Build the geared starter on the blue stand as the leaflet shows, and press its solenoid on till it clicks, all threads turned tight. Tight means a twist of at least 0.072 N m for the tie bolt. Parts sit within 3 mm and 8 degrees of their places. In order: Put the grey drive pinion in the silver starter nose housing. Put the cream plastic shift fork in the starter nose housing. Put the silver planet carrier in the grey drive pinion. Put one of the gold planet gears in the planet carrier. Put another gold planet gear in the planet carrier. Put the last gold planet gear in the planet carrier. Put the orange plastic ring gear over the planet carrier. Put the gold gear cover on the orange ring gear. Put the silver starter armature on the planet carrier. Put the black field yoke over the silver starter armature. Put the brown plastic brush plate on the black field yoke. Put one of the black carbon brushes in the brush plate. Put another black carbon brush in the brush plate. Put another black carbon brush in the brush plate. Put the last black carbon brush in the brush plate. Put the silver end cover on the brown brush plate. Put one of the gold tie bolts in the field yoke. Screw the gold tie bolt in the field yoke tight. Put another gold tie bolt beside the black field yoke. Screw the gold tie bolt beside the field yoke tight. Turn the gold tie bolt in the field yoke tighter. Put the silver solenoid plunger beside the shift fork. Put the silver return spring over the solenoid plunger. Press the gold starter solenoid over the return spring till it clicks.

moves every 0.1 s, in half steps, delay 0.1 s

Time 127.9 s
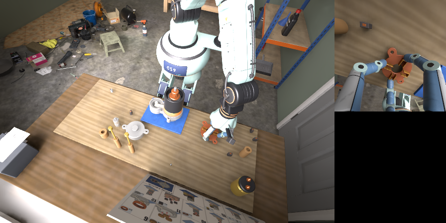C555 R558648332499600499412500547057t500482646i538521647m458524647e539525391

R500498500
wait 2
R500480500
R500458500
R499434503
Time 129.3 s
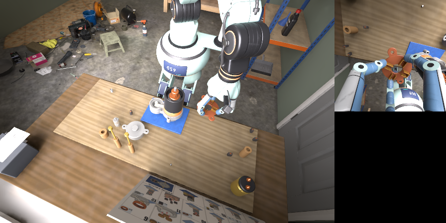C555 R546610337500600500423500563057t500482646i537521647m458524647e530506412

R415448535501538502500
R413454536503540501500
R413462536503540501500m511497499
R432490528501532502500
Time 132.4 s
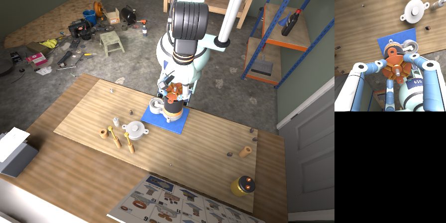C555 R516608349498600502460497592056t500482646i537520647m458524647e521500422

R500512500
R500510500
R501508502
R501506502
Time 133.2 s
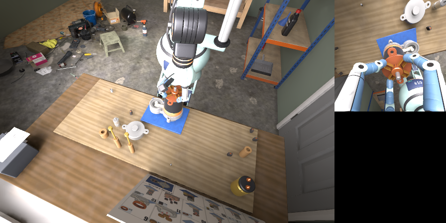C555 R516610349498600502460497592056t500482646i537520646m457523647e521501421

hold
Rt500503498i494497499m506497499
Rt500501500i499499500m502499500
Rt500498500i501501500m499501500
Rt500496500i503502500m497502500
Rt500491500i506504500m494504500
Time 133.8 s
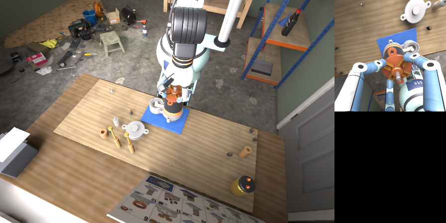C555 R516610349498600502460497592058t500481646i538520646m456524647e521501421

Rt500471501i514509500m486509500
Ri509507500m490506500
Rt500481500i503503500m497502500
Ri496498500m505498500
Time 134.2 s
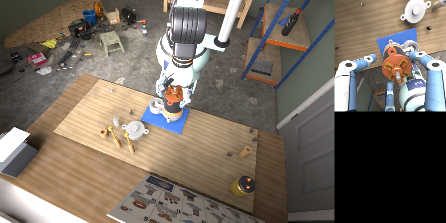C555 R516610349498600502460497592091t500457647i548527647m446531647e521501421

Ri495497500m508496500
Ri496498500m508496500
Rm507496500
hold
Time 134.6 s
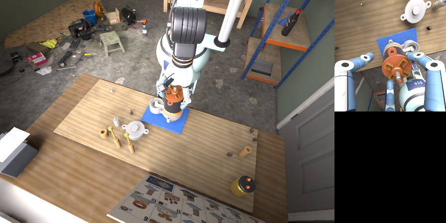C555 R516610349498600502460497592087t500451647i544525647m452527647e521501421

hold
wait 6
R500494500
R500476500
R500460500
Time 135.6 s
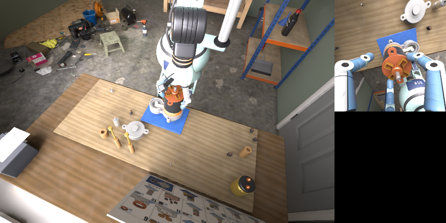C555 R516610349498600502460497592084t500451647i543525647m456525647e521501421

R500456500
R500464500
R500482500
hold
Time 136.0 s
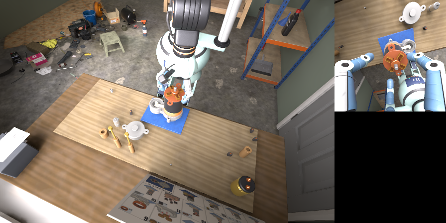C555 R516602349498600502460498592084t500451647i543525647m456525647e521499425

hold
hold
hold
R490486502500494500500t500508500i493496500m507496500
R476476504500486500500t500512500i490494500m510494500
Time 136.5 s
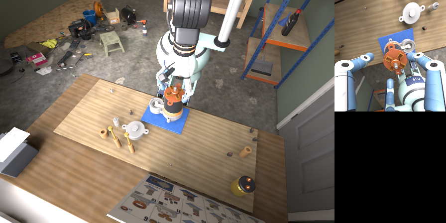C555 R516601349498600502460497592084t500451647i543525647m456525647e521499425

R450496510500472500500t500512500i490494500m510494500
R428528514499458498500t500512500i490494500m511494500
R416548517499452498500t500512500i489494500m511494500
R414556518500452500500t500513500i489494500m511494500
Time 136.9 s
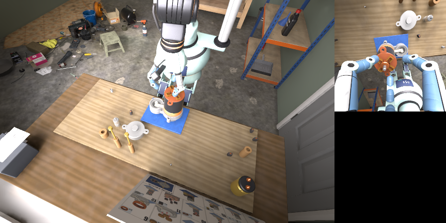C555 R506601351499600501443498582058t500464647i533519647m467519647e519499426

R417558519500452500500t500512500i489494500m511494500
R417560519500452500500t500506500i491495500m505497500
R416558517498452501500t500504500i495497500m506497500
R417562519498452501500t500503499i498499499m503498499
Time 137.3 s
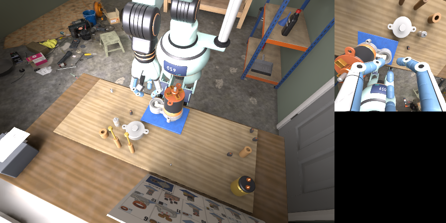C555 R488613355500600501417499556030t500479647i520512647m479512647e512502421

R425568518498456501500t500506498i494497497m508495497
R434574514498462501500t500501500i499499500m502499500
R454580510498472501500t500499501
R473578507499482503500
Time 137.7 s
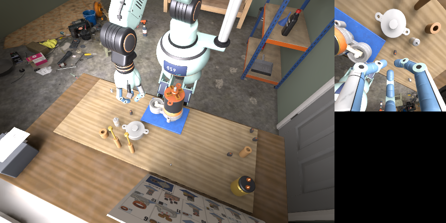C555 R471628359501600500404501527019t500483646i516509645m485509646e503508414

R488562503
R496540502t500499500
R500520500500500500500
hold
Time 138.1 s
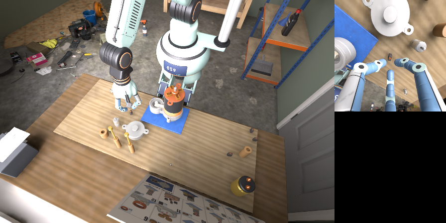C555 R467642359500600500402500519023t500481647i517510647m483510647e498514408

hold
hold
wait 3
R502500499500518500500
R504504498500534500500
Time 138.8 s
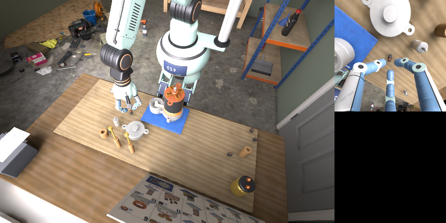C555 R467642359500600500402500519023t500480647i517510647m483510647e498515408

R503516497500538500500
R503528497500532500500
R502534499500518500500
R500532500
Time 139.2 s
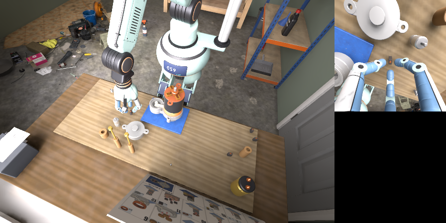C555 R468646359500600500410500543023t500480647i517510647m483510647e497516406

R500518500
hold
hold
Rt500506500i495498500m505497500
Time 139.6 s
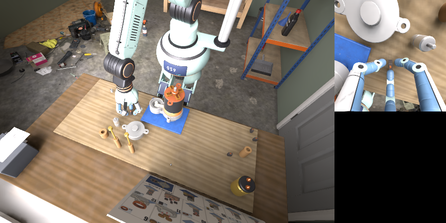C555 R468650359500600500411500545023t500480647i517510647m483510647e496519404

hold
Rt500506500i495497500m505497500
Rt500506500i495497500m505497500
Rt500505500i495497500m505497500
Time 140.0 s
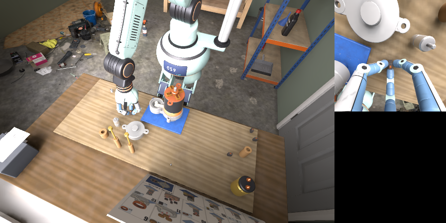C555 R468650359500600500411500545012t500487647i513507647m488507647e496519404

Rt500501499i499499499m503498499
Rt500504498i495497497m505497497
Rt500507496i491494494m509495494
Rt500510495i488492493m510494493
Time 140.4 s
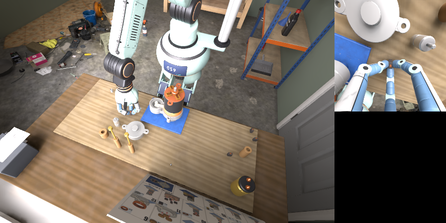C555 R468650359500600500411500545007t500488647i511507647m491505647e496519404

Rm509495494
Ri490492494m506496497
Rt500507496i493492495m502499499
Ri493491495
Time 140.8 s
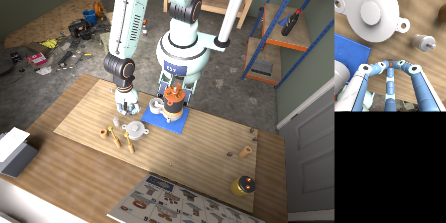C555 R468650359500600500411500545003t500489646i509507646m494503644e496519404

R500498500t500506497i495492496m501500500
R500482500
R504462500i495491496m501500500
R513440501500498500500t500507497
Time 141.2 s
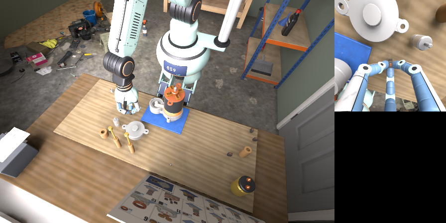C555 R468648359500600500411500545004t500489646i509507646m494504645e496518404

R526422500500494500500
R541416500500490500500
R553416502502488499500t500509495i493490494m502499499
R564420502502484499500t500510495i492489493m503498498
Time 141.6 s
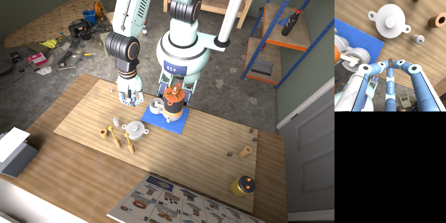C555 R473633359500600499409500541004t500489647i510507646m494504645e503509413

R572424503502482499500
R577426503501482497500
R577432503501482497500m502499499
R579432502499482498500i493488493
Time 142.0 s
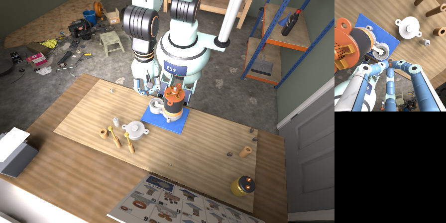C555 R491614360500600500404500527003t500489646i510506646m494503645e513500424

R581434502500482500500
R576440501502482499500
R565454501501484497500
R543482500501490497500t501509495i492489494m501499500
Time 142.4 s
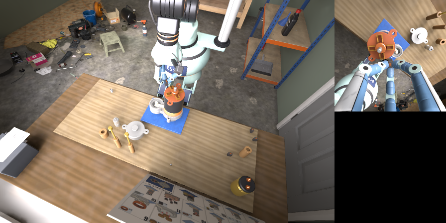C555 R507600360499600500401499514003t500489646i510506646m494504645e520496434

R522506500
Rt501508496i493490495m499500500
R502504499499498498500t501507496i495492496m499500500
Rt501507497
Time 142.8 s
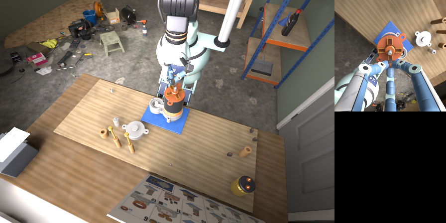C555 R511600360500600500401500511004t500489646i510506646m494504645e521495436

R500500500t501508496i494491495
Rt500506497i495494497m503498498
Rt500505498i496495498m502499499
Ri497495498m501500500
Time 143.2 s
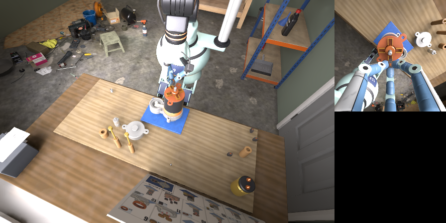C555 R512600360500600500401500510004t500489646i510507646m494503645e521495436

Ri496494497m501500500
Rt500507497i494493496m502499499
Rm503498498
Ri494492496
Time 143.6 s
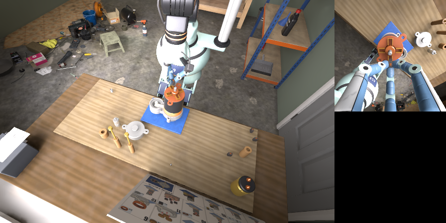C555 R512600360500600500401501511004t500489647i510507646m494504645e521495436

R498504505490502496500
R497510510477504492500
R496516512477504492500
R497520508482502494500t500507496
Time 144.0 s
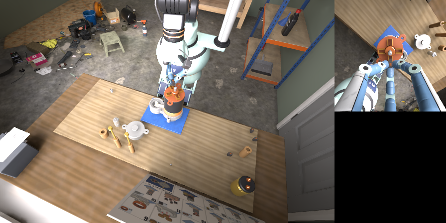C555 R511602361504599489401506512004t500489647i510507646m494503644e521494440

R499520503490500497500
R499516498m502499499
R501508497
hold
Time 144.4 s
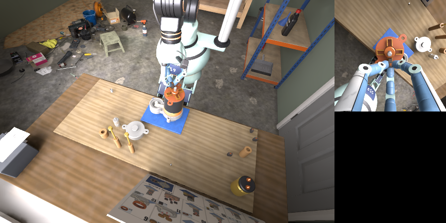C555 R511606361506598484401508512004t500489646i510507646m494503644e521494441

hold
hold
R500504500
R500506500
R500506500
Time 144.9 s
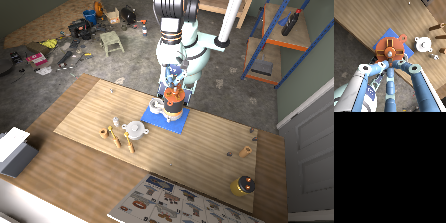C555 R511606361506598484401508512004t500489646i510507646m494503644e521494441

R500506500
hold
hold
hold
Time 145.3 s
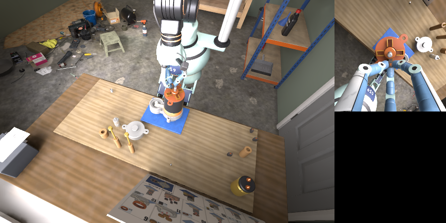C555 R511607361506598484401508512004t500489646i510507646m494503644e521494440

R500502500t500506497i493495496m504498498
R499506503
R499508503
hold
hold
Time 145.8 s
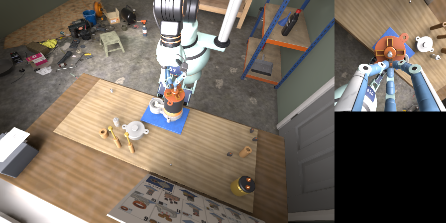C555 R511608362506598484401508512004t500489646i510507646m495503644e521494440

hold
Rt500503499i497497498m502499499
Rt500499500i500499500m501500500
Rt500498500i502501500m498501500
Rt500496500i504502500m496502500
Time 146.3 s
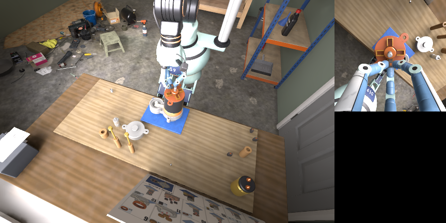C555 R511608362506598484401508512005t500488647i511508647m494504645e521494440

Rt500495500i505503500m493504501
Ri504502500m493504501
Ri502500500m494503502
Rm496502501
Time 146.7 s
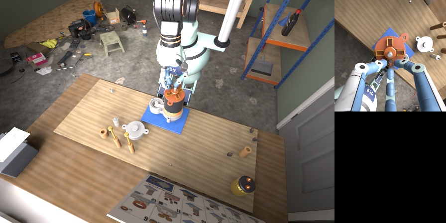C555 R511608362506598484401508512017t500483647i515510647m488507645e521494440

R500494500
R500486500
R500480500
R500480500
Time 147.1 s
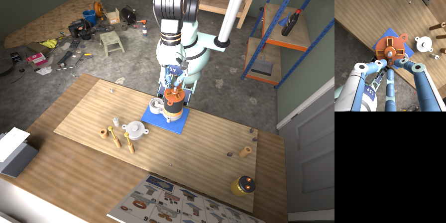C555 R511607362506598484401508512019t500482647i516509646m485509646e521494441

R500486500
hold
hold
hold
hold
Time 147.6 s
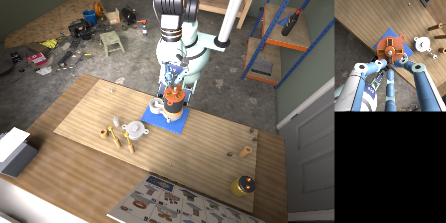C555 R511604362506598484401508512019t500482647i516509646m485509646e521493442

hold
R507482497t500498500i501500500m498501500
R519470492500496500500
R545478484501486502500
R573496472502478506500
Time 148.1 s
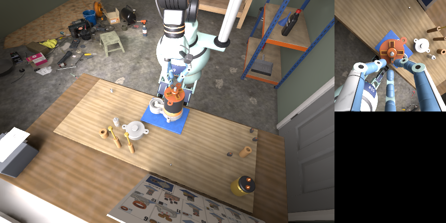C555 R514600361506598484401508509022t500481647i516509646m484510646e522493444

R587518464502472506500
R591534463504470505500
R591544465503472503500
R591548465503472503500
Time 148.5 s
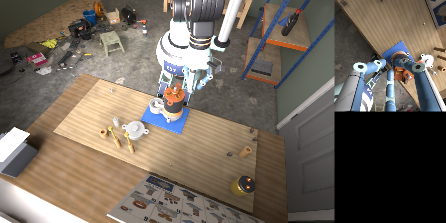C555 R533604353504599488401503489022t500481647i516509647m483510646e523495436

R591550465503472503500
R590550465502472504500
R590550465502472504500
R590550465503472503500
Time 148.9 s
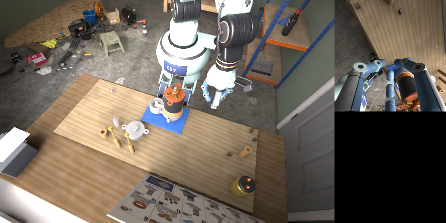C555 R550614347503600491404500471023t500481647i516509647m483510646e529501420

R590550465503472501500
R590550465503472501500
R590548465503472501500
R587548464503472501500
